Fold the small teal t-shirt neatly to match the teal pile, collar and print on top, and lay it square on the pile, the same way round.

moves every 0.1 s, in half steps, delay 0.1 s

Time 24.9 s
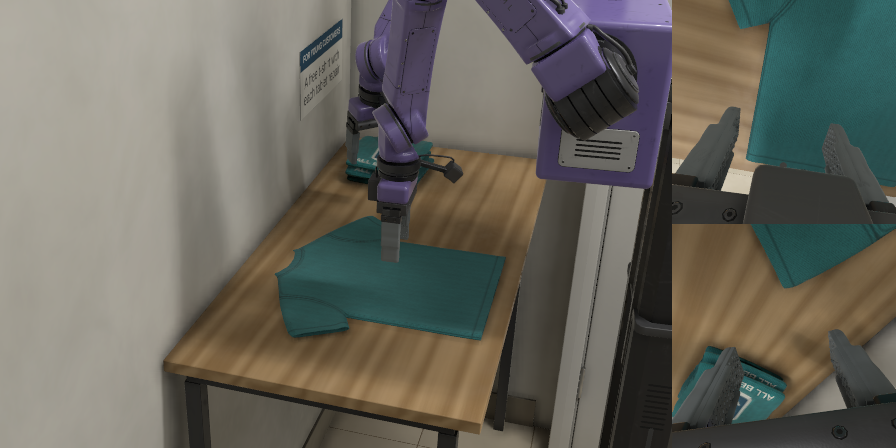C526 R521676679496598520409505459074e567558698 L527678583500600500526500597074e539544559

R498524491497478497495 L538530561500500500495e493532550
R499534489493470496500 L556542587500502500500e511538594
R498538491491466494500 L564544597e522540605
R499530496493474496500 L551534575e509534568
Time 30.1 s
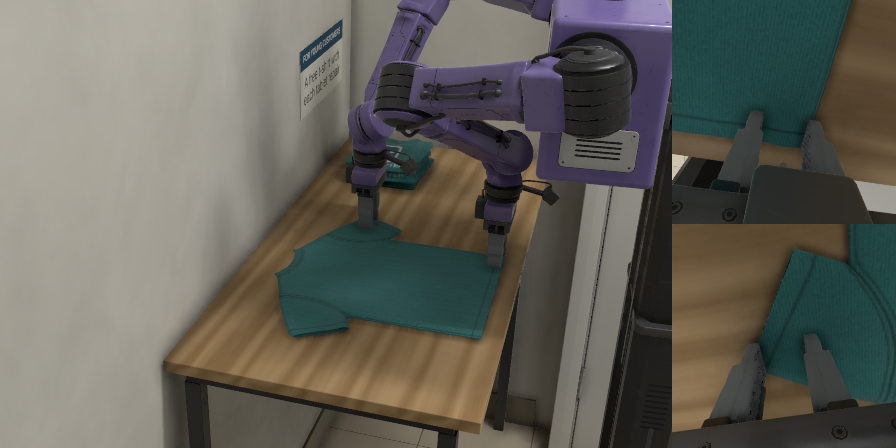C526 R520710671500600500469500405035e559588704 L579710630500600500531500595036e529611580

L500506500
L500506500
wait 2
R501506498500500500497 L499506498501500498495
L499504498
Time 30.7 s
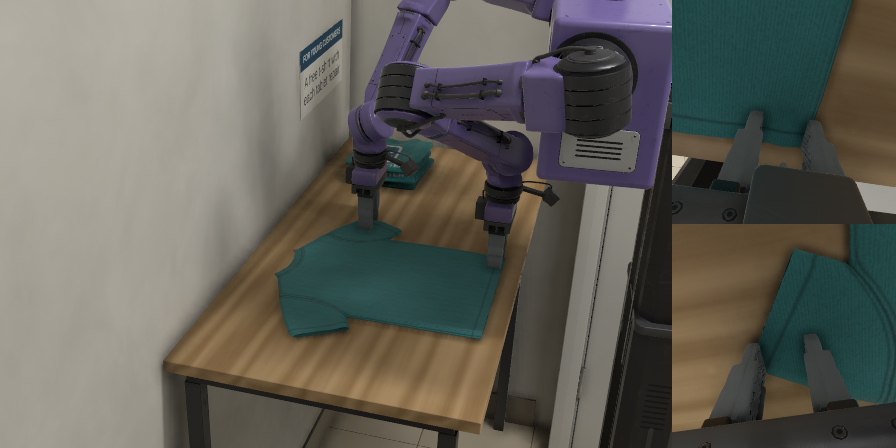C526 R520710671500600500469500405035e559588703 L579710630499600500531500595036e529611580

R499504496500500500495 L497504495500500500496
R500504494 L498504493500500500500
R498504493500500500496 L498504493500500500496
R498504493 L496504493
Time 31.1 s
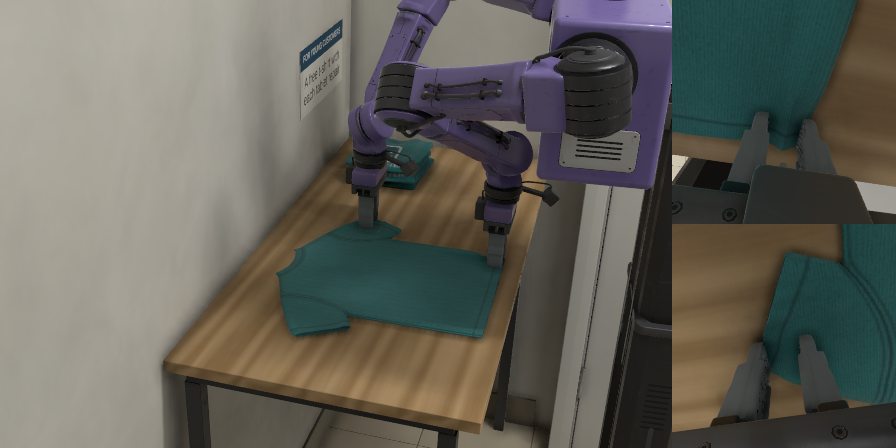C526 R520710670500600501469500405023e558588703 L579710630500600500531500595023e528611580

R498504493500500500496 L496504493500500500497
R498504491 L496504493
R498504491498500499496 L496504493500500500495
L496506493
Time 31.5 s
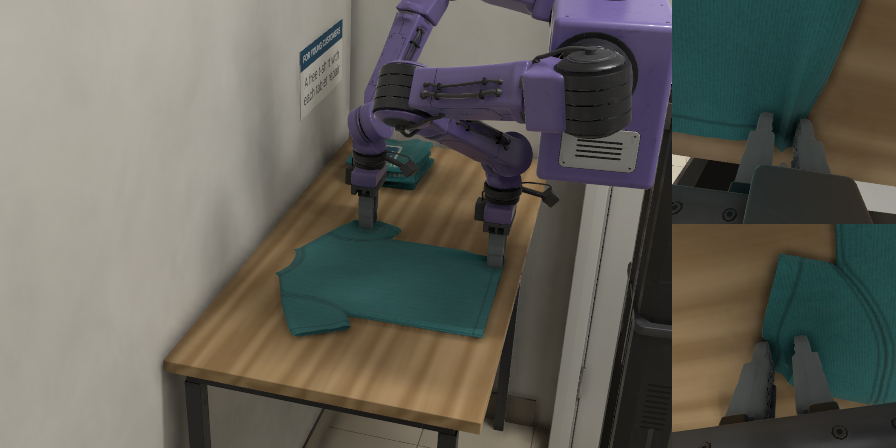C526 R520710669500600501469501405019e558588702 L579710629500600500531500595020e528610579

R498506493498500499496 L496504493500500500497
R498506493 L496504493
R498506493500500500497 L496504493500500500497
R498504491 L496504491
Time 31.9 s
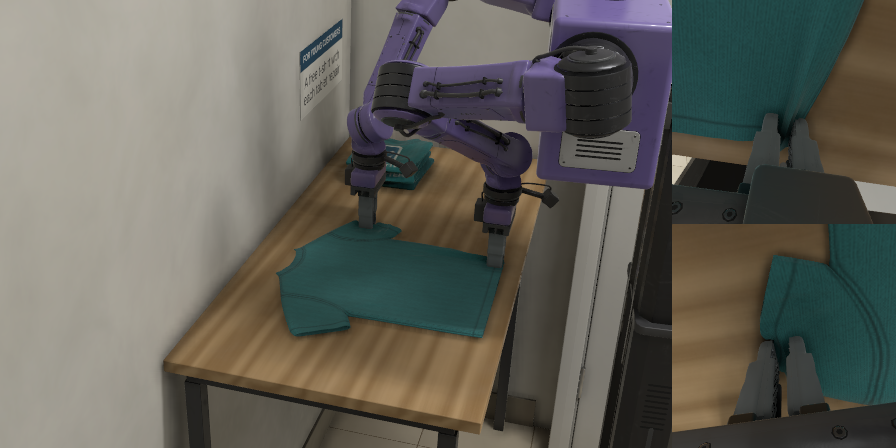C526 R519710668500600500469500405008e557589702 L579710628500600500531500595009e527610579

R498504493500500500497 L496506493500500500497
R498506493 L496504493
R499506496
L497504495
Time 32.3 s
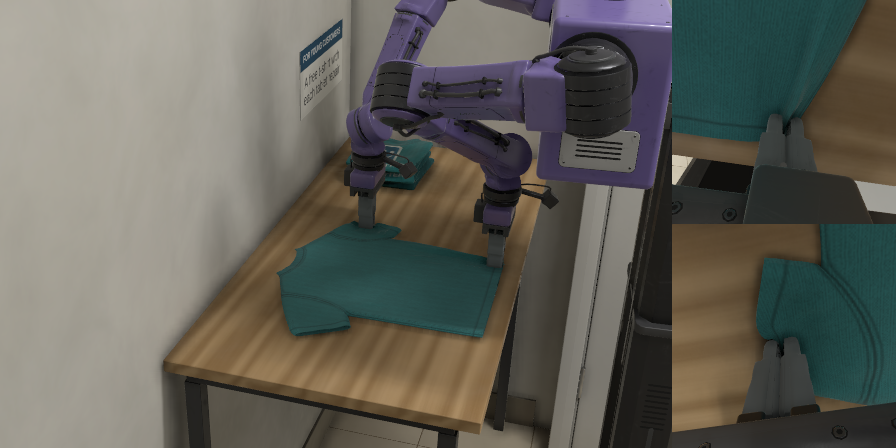C526 R519710667500600500469500405004e557588701 L578710627500600500531500595005e527610578

R501504498
L499506498
R501506498
hold
L499504498
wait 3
R501504498 L499506498
hold
R501506498 L499504498
hold
hold
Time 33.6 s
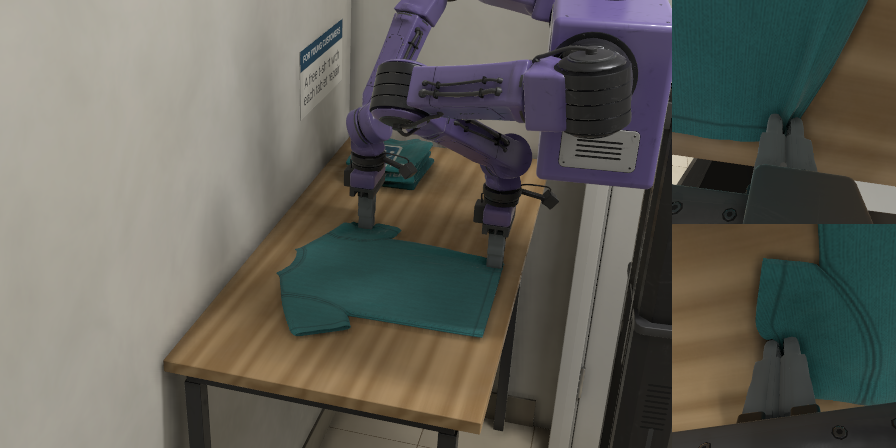C526 R519710667500600500469500405004e557588701 L578710627500600500531500595005e527610578

hold
L499506498
R501504498
hold
R501506498 L499504498
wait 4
R500504500 L499506498
hold
R500506500
L499504498
hold
hold
hold
L499506498
hold
hold
L499504498
hold
hold
hold
R501504498 L498506499
hold
R500506500
L498504499
hold
hold
hold
L499506498
hold
hold
L498504499
hold
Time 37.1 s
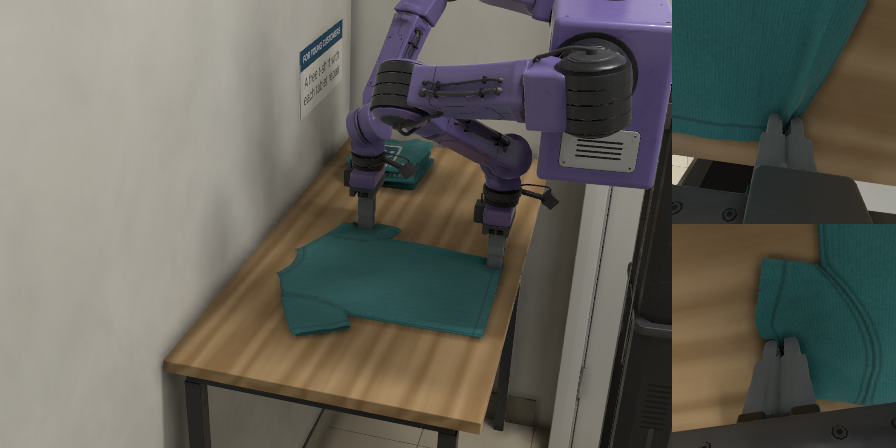C526 R519710667500600500469500405004e557588701 L578710627500600500531500595005e527609578

hold
hold
L498506499
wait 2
R501498498502500499500 L499502498502500499500e496508491
R501490498505500497500 L499500498504500499500e490514481
R499482496 L499496498507500498500e487520472
R498474493507500498500 L499494498509500498500e485518469
R497468489507500498500 L499490496511500497500
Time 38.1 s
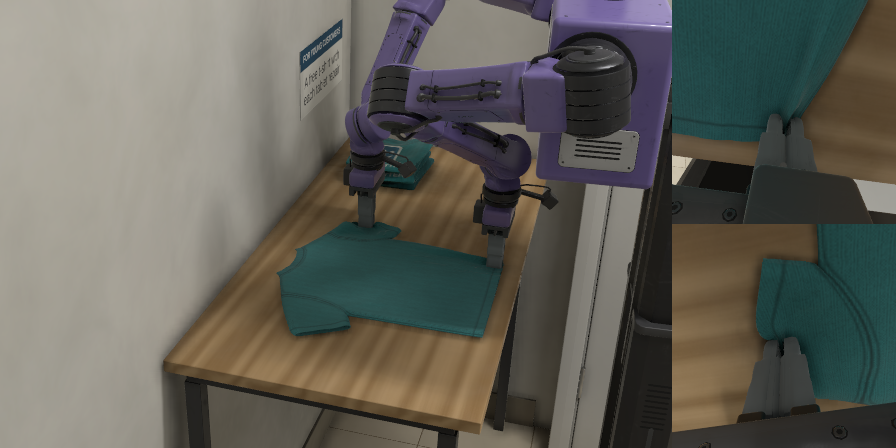C526 R519709667501600502469502405004e556587700 L578710626501600502531498595005e526611576

R496466484509500498500 L499488496511500497500
R493464478509500496500 L500486494513500497500
R493462471509500496500 L496486493513500497500
R489462464511500497500 L496484491514500495500
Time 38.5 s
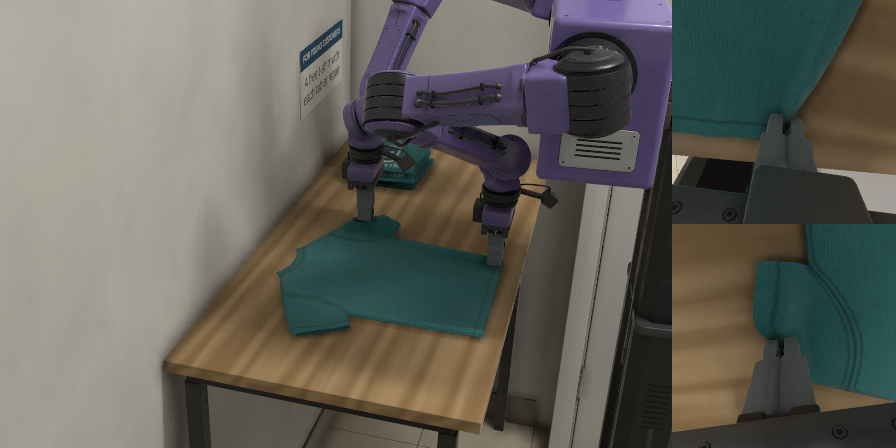C526 R518703664502600506470506405004e555583698 L578708626502600508531492595005e524612572

R488462458511500497500 L494484490514500495500
R484462450511500497500e478480451 L495484488516500496500
R482464444512500495500e476488448 L495486486516500494500
R480468435512500495500e474494442 L496486484516500494500
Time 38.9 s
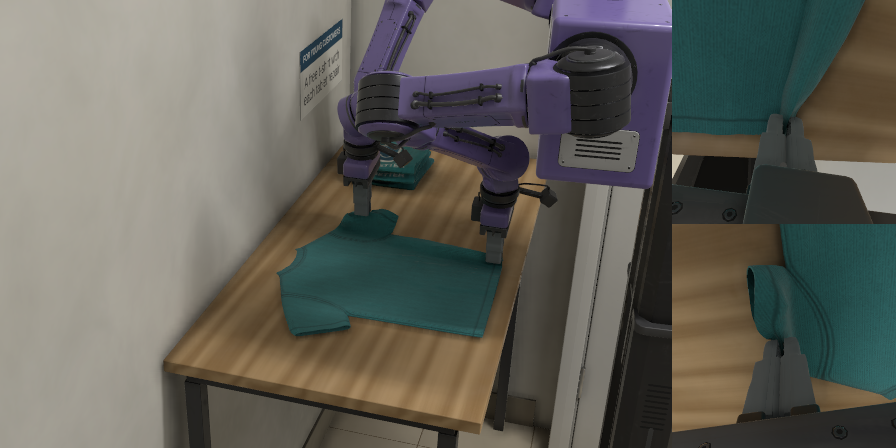C526 R516697658504599512470512406004e552579691 L577705624505599516531484594005e521611567

R479472430514500495500 L494488482516500494500
R476478424513500497500 L494488482518500494500
R475482419513500497500 L495490480518500494500
R476488417513500497500e474514419 L495492480518500494500
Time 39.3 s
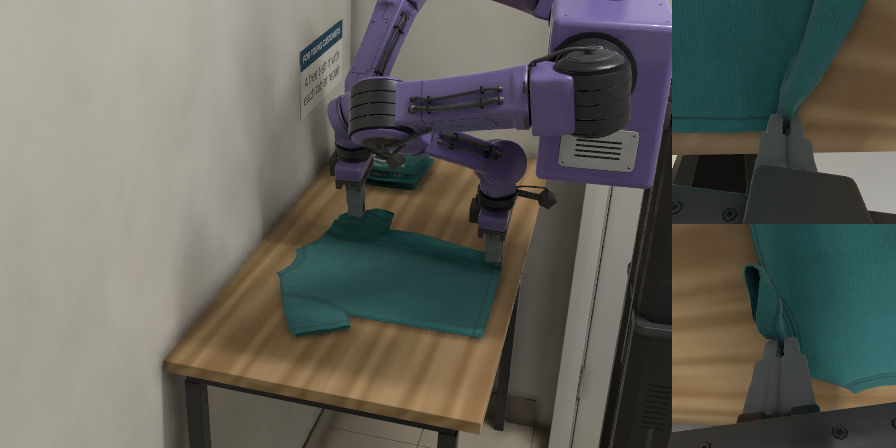C526 R513693647506598519470520407004e548578682 L576704622508597524530475592005e518611559

R476494417512500495500 L493494480518500494500
R476502417512498495500 L493498480518498494500
R477508422512500495500 L492500482516500494500
R478516426513500497500 L494502482516500494500
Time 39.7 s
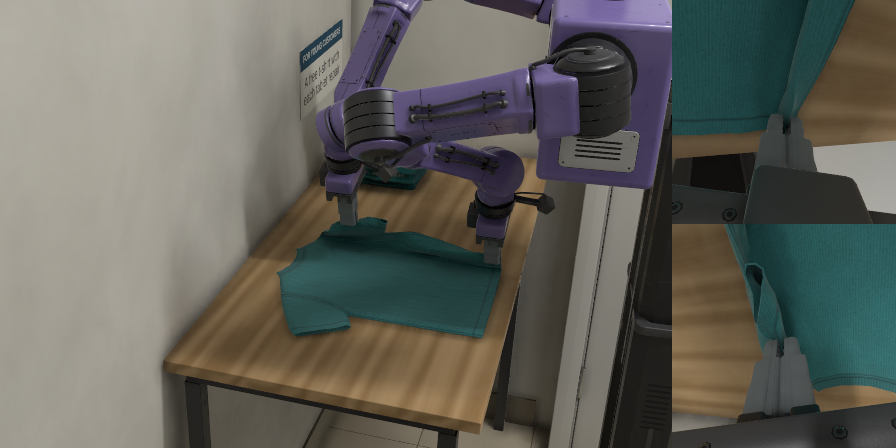C526 R509692635509596525471527408003e544581669 L575703619511594533529465589005e516612550

R479520430513500497500 L494504484516500496500
R483526440511500497500 L496506484516500496500
R485528445511500497500e498558437 L497508487516500496500
R487530453509500498500e498564450 L497510489516500496500e505514464
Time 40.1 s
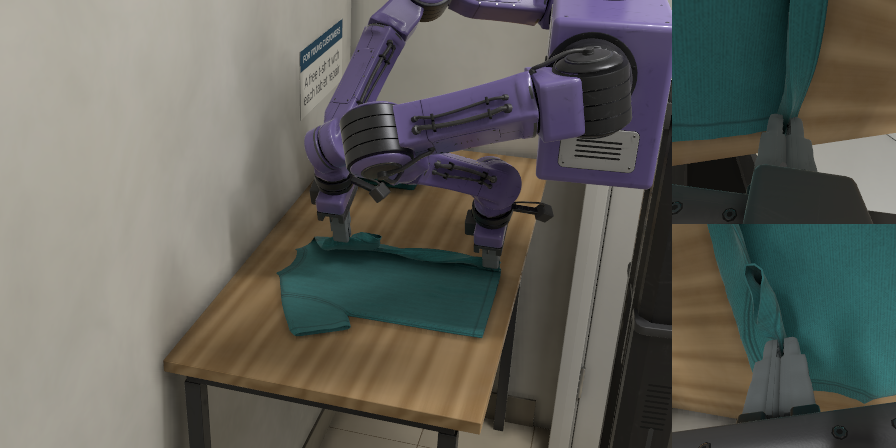C526 R505696624511594532471534410003e542589653 L574703616513590542528456586005e515615540

R488532460511498499500e502570459 L496510491516500496500e507522448
R490532468509498498500e503568464 L498512493514500495500
R492534475509500498500e507566467 L498512493512500495500
R494532482509500498500e509558471 L499512496511500497500
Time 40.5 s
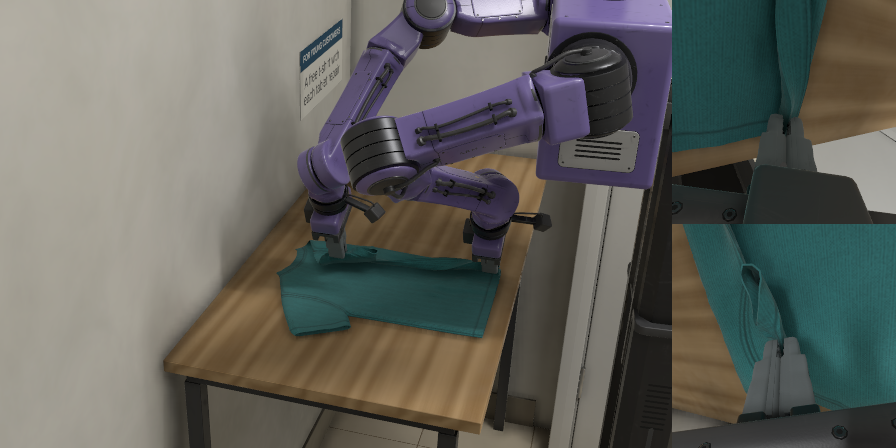C526 R504701618512592537472539412003e542600647 L574705615515586548526449582004e516618533

R497532489509500498500e511556474 L499510496511500497500e515528458
R498528493507500498500e512550478 L501510498509500496500e515530456
R499524496507500498500e511544482 L501508498509500498500e517530459
R501518496 L501506498e513522472
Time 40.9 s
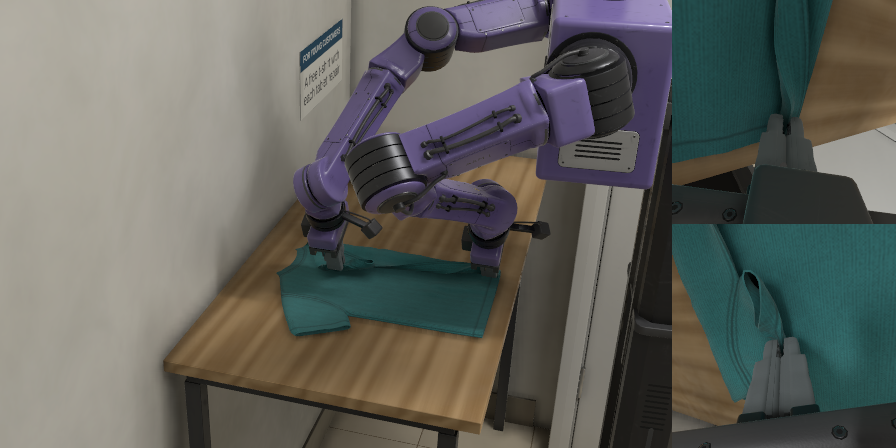C526 R503705617514590541473543414003e544608644 L574707614517583553526445579004e519622527

L500504500
hold
hold
hold
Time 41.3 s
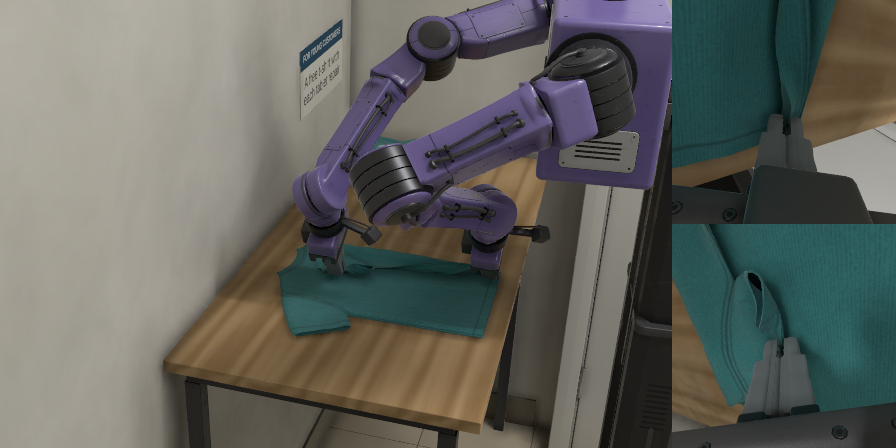C526 R503707616514590542473544414003e544610643 L574707614517583554526444579004e520623525

hold
R500498500500500500508 L500498500500500500508
R500498500500500500518e500504506 L500498500500500500517
R500496500e500506508 L500496500
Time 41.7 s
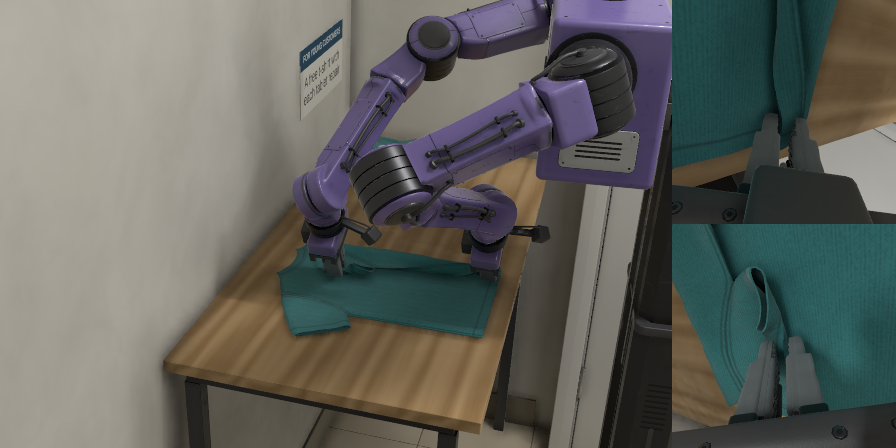C526 R503707616514590542473544414021e544610643 L574707614517583554526444578021e520623525

R500496500e499508510 L499496498
R499496498e500510506 L499496496
R497496495e503510505 L498496493
R495496486e504512491 L495496486
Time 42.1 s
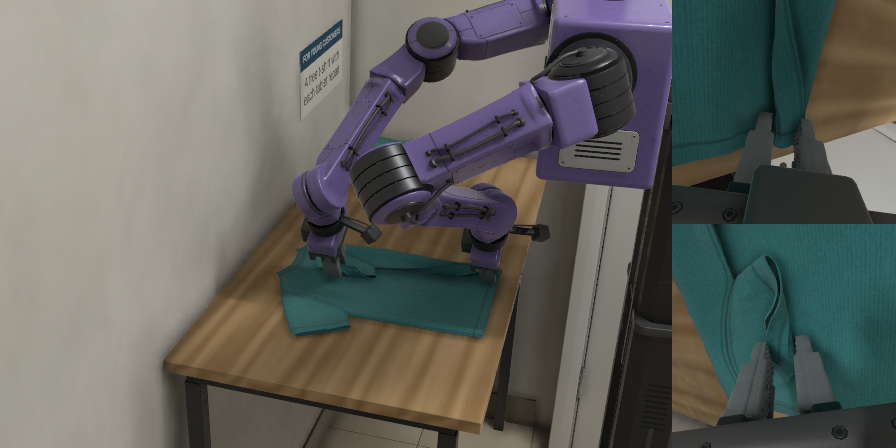C526 R503706616514590542473544414021e544611644 L574706614517583554525444579021e519623525

R495498480e508514484 L493498478
R492498469495500503500 L492498469496500501500
R491498465491500504500 L489498462489500501500
R488494460482500506500 L488494458482500506500
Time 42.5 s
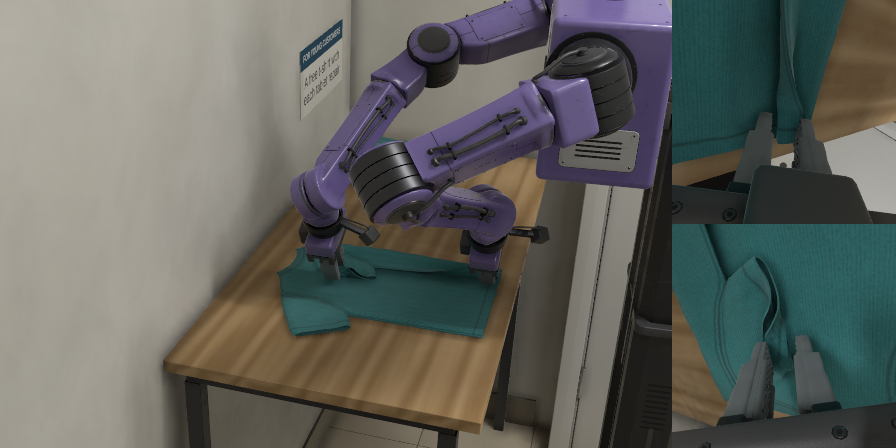C526 R502706612513591540473542414021e545613642 L572706610517583553526445579021e519621521

R486486459475500508504 L485488455475500508504
R486470459468500510500 L486470457468500510500
R485452461464500511505 L486452457464500511506
R489436464460500512500 L489436462460500512500
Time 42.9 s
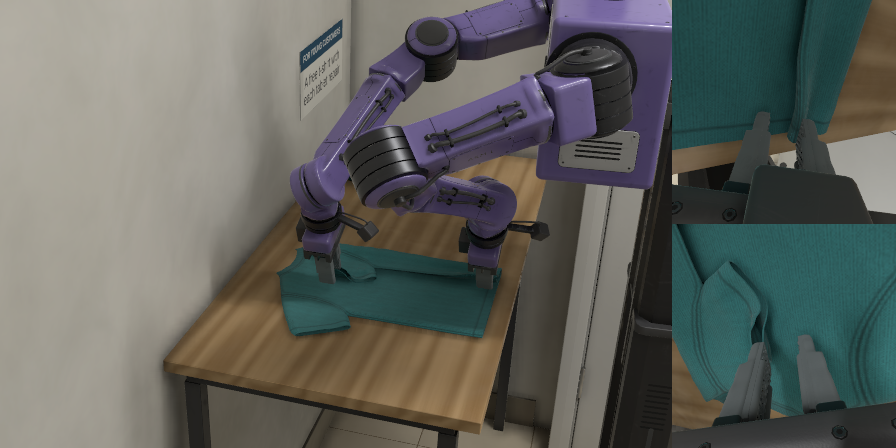C526 R500703607510595529471531409031e544611644 L570704604513590543527455585031e517616522

R492428469460500512505e486440587 L490428466460500512505
R494430476460500512500 L494432476460500512500
R496440484464500511500 L496442483464500511500
R496460491475500508500 L499462489473500508500
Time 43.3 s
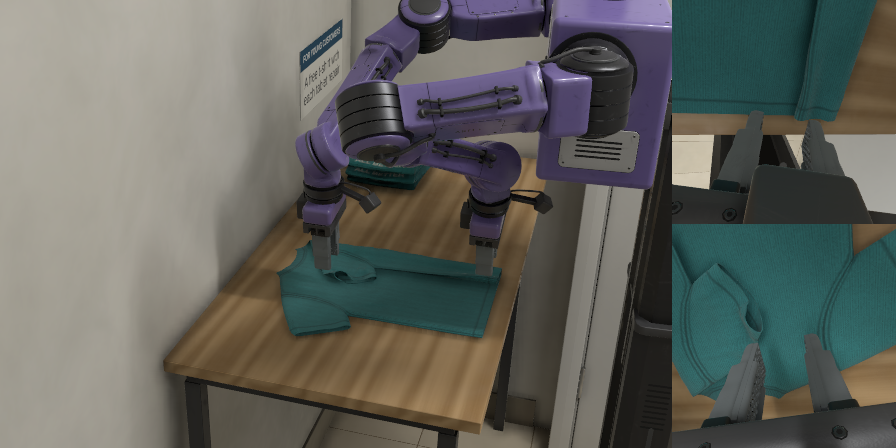C526 R499693602503600509470509405035e542601656 L569693599507597524529475592036e514603531

R499478496 L502478494
R501492498494500500500
hold
hold
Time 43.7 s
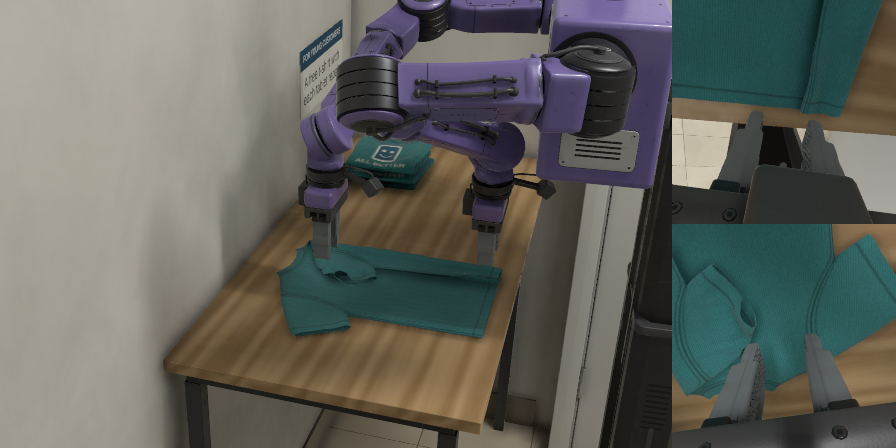C526 R498689601500600500470501405035e542598663 L569690598505599515530484594036e513596538

hold
L499500502
hold
R505500505 L493502494
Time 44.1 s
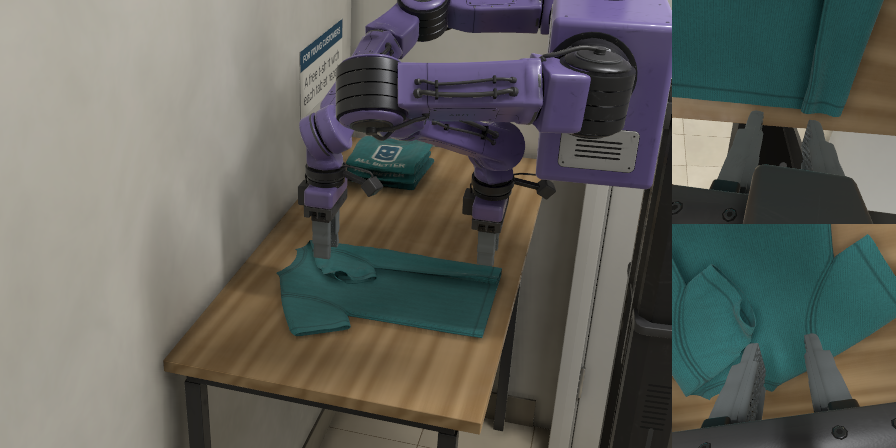C526 R498689601501600500470500405035e542598663 L569690598505599515530485594036e513596538

R514498518 L484506481499500502500
R525498531 L473510468498500501500
R533498540 L465512460
R540498545 L458514454
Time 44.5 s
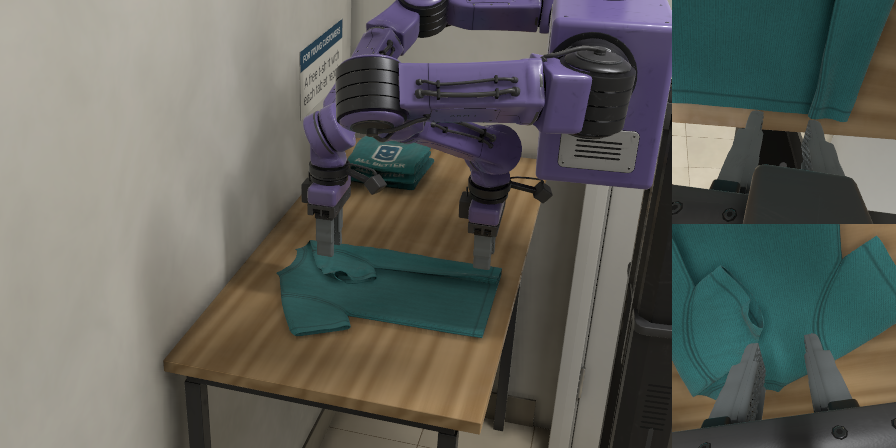C526 R501689605500600500470500405035e542596667 L565691595504599514530485594036e513595534

R544498546e511478554 L453516449498500501500
R546498545e511482552 L448518447498500501500
R551500544e513486553 L444520444496500501500
R553500543 L440520445496500501500
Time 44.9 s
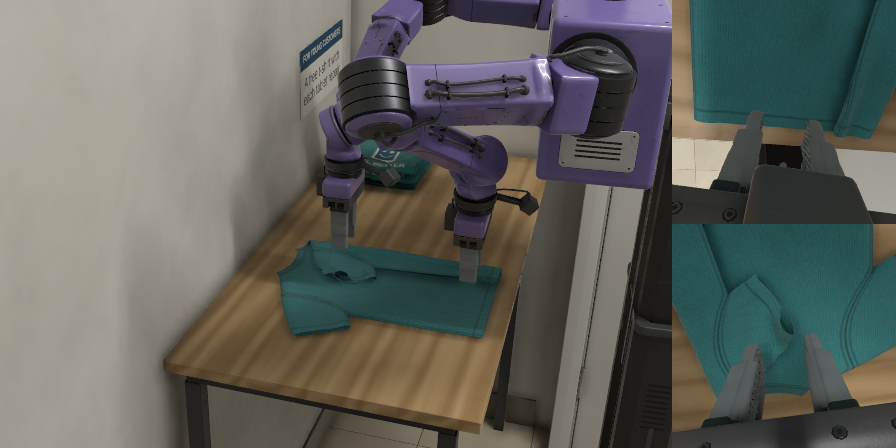C526 R507689611500600500470500405035e543593673 L559693588504599513530486594036e514594526

R558502540 L436520444496500501500
R559504534 L432520445496500501500
R561506526 L429520447496500501500
R563508518e510490525 L426520450496500501500
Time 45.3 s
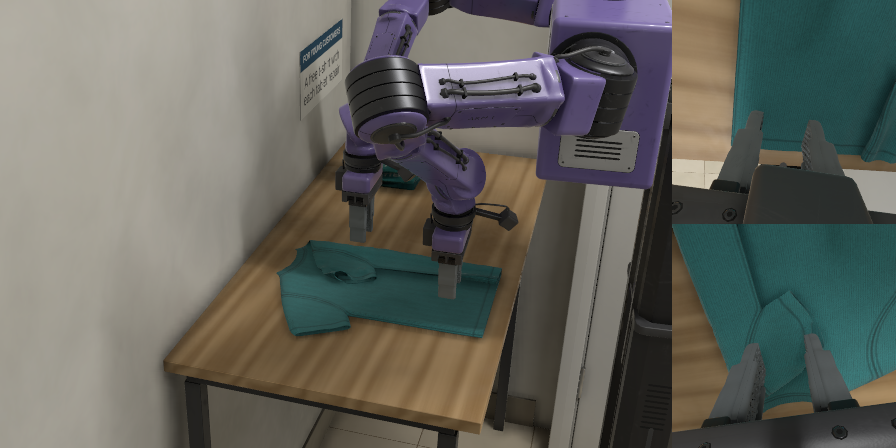C526 R515689617500600500470500405035e546590680 L549696580504599511530488595036e517591515

R563508510e508492518 L423520453495500503500
R565510503e505494512 L422520457
R566514494e501496502 L419520460495500503500
R567516482e495500486 L418518466
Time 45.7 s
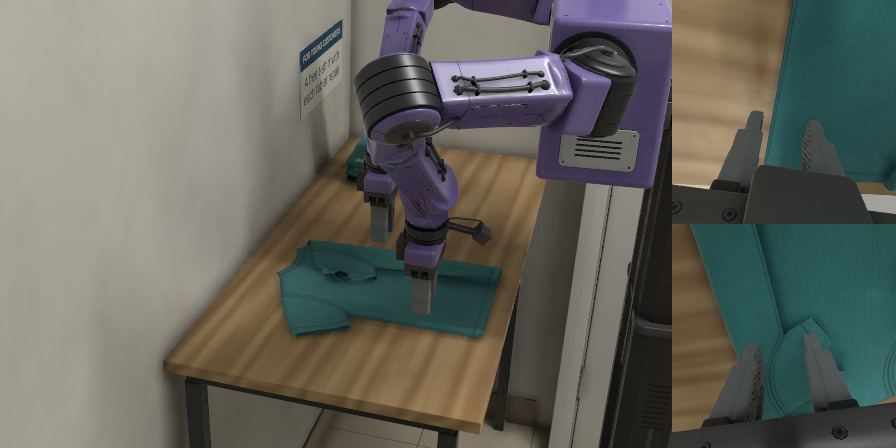C526 R525691618500600500470500405035e547588684 L538699572503600509530491595036e519588508

R565518471e491502477 L415518470495500503500
R566518461e488506468 L415516478496500501500
R566520453e485512455 L416516482496500501500
R565522442e483514448 L418514489496500501500
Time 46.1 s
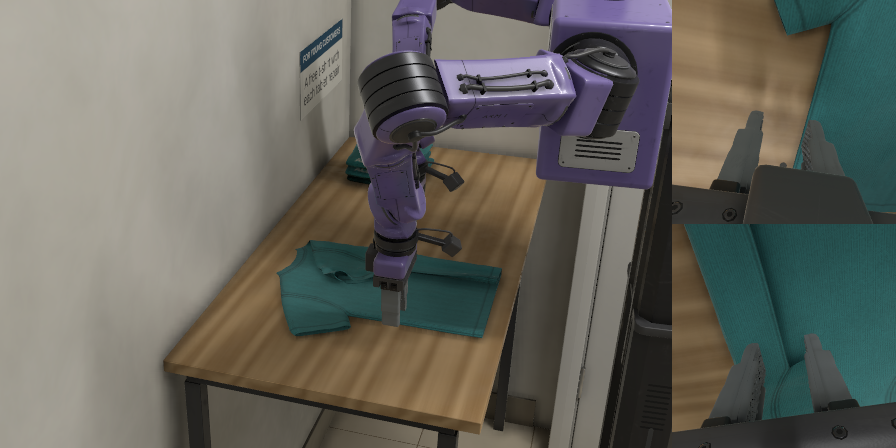C526 R535693614500600500470500405035e546588681 L525702568502600507531493595036e521587506

R563524434e483520438 L419512493495500503500e493506513
R560524427e482524427 L420510498495500503500e492508516
R556526419e484526419 L423510501
R555526415e487532416 L424508505496500501500
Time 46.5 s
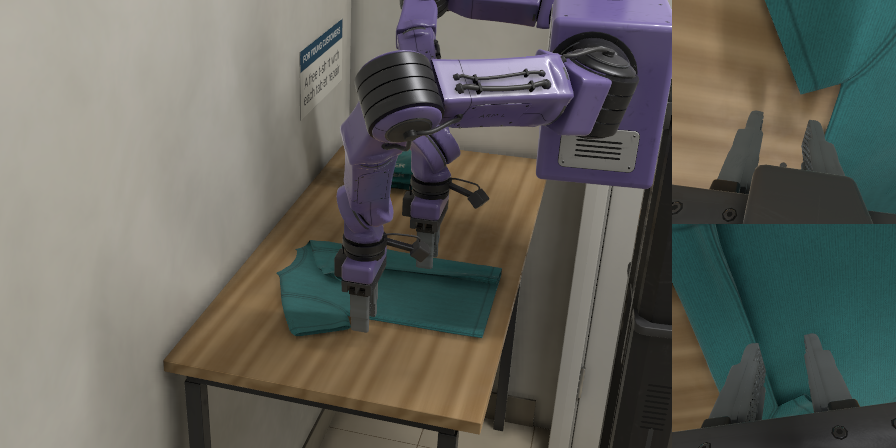C526 R544697604501600500470501405035e543591673 L512704567501600504531495595036e520587508

R552526412e490532413 L430508509
R550524410e497534415 L432506513496500501500
R546524411e501534409 L436506514
R543524412e505548425 L440504517497500503500
